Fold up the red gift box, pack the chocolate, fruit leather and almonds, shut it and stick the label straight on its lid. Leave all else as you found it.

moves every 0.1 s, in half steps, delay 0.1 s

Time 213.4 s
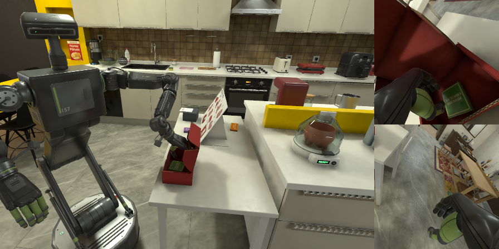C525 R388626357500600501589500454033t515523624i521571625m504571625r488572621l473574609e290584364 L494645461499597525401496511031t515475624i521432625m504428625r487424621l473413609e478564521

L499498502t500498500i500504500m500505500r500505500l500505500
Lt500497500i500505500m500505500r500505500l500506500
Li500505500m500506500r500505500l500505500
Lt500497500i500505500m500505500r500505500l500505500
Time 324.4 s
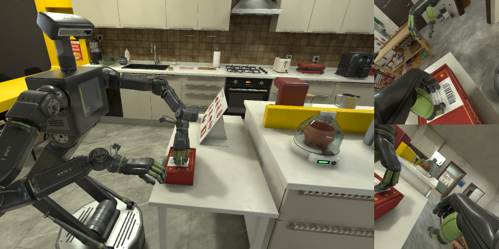C525 R473627398556583503583444504031t515524624i521569625m504570625r488571622l472573609e368605346 L492641451500600501506499600033t515478624i521430625m504430625r487428622l473426609e461574537

R498498505 Li500498500
hold
Li500498500m500496502
Lm500495502
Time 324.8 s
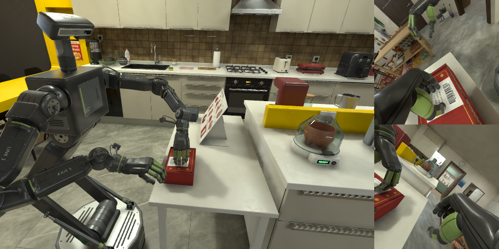C525 R473627399556583503583444504031t515524624i521569625m504570625r488571622l472573609e368605346 L492641451500600501506499600033t515478624i521429625m504430624r487428622l473426609e461574537

hold
L498508505i500498501m500495503
L498496505
L487486505
L460480507i500501499
L451484507m500501499
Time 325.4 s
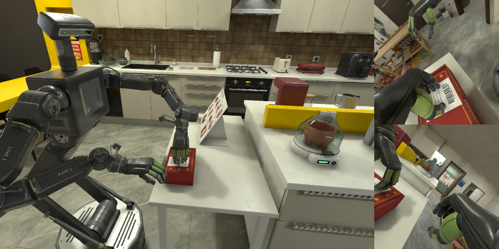C525 R474627398556583503583444504031t515524624i521569625m504570625r488571622l472573609e368605346 L490640452499600502506498600036t515478624i521427626m504426627r487428622l473426609e461573538

L466502507m500503498
R499498502 L488518503
L497524503m500502499
L497518501
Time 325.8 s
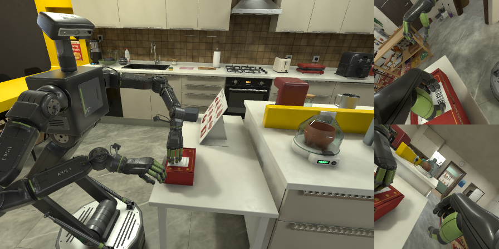C525 R473627398556583503583444504031t515524624i521569625m504570625r488571622l472573609e368605346 L484642452499600502506498600034t515478624i521429625m504429625r487428622l473426609e460573541

L498510504
hold
Lm500498502
Li500499501
hold
Lm500497502
L499506506
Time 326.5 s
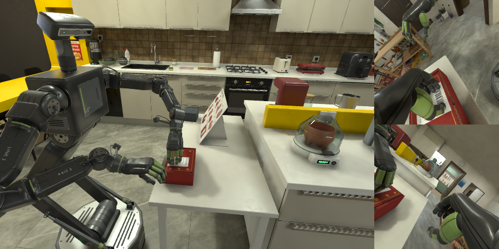C525 R473627398556583503583444504031t515524624i521569625m504570625r488571622l472573609e368605346 L484642452500600501506499600033t515478624i521430625m504430625r487428622l473426609e460573541

L499496506
L498482505m500497502e504478500
L499464502e504472502
L499454513m500500499
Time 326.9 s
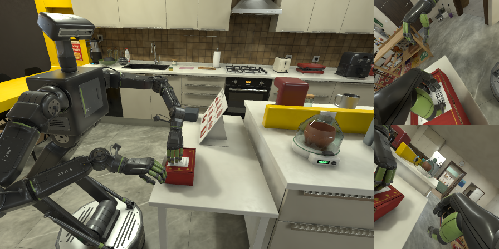C525 R474627399556583503583444504031t515524624i521569625m504570625r488571622l472573609e368605346 L484640452499600502506498600035t515478624i521429626m504427627r487428622l473426609e460572542

L500452546m500502499
L499458576
L501456588
L501458588e470476570
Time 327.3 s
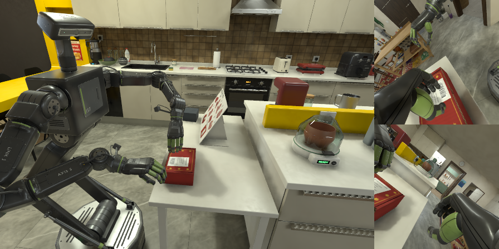C525 R473627398556583503583444504031t515524624i521569625m504570625r488571622l472573609e368605346 L484630463500600502506498600034t515478624i521429626m504429626r487428622l473426609e458567550

L501458583
L501460577
L500466565
L499476548
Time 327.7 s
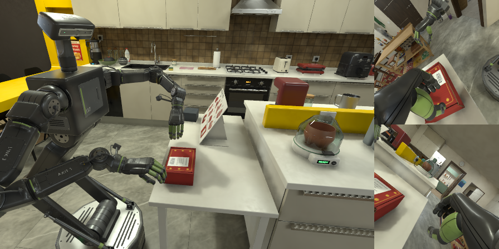C525 R473627399556583503583444504031t515524624i521569625m504570625r488571622l472573609e368605346 L484621482500600502506498600034t515478624i521429626m504429626r487428622l473426609e449562567

L499488523
L499496506
hold
hold
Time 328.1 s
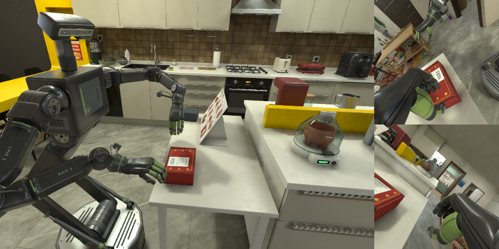C525 R474627399556583503583444504031t515524624i521569625m504570625r488571622l472573609e368605346 L485619485500600502506498600034t515478624i521429626m504429626r487428622l473426609e448562569

hold
hold
hold
hold
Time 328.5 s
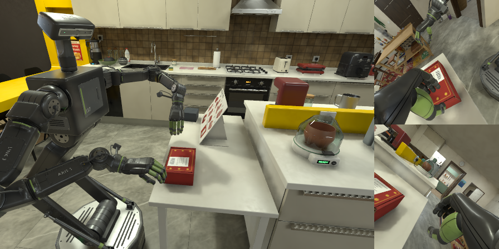C525 R473627399556583503583444504031t515524624i521569625m504570625r488571622l472573609e368605346 L485619485499600503506497600034t515478624i521429626m504429626r487428622l473426609e448562569

hold
hold
hold
hold
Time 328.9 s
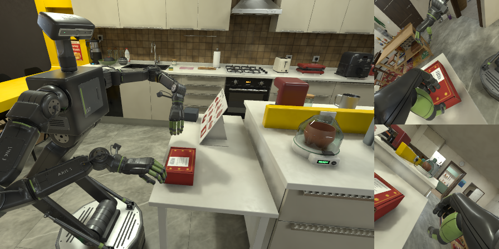C525 R473627399556583503583444504031t515524624i521569625m504570625r488571622l472573609e368605346 L485619485500600503506497600034t515478624i521429626m504429626r487428622l473426609e448562569

done
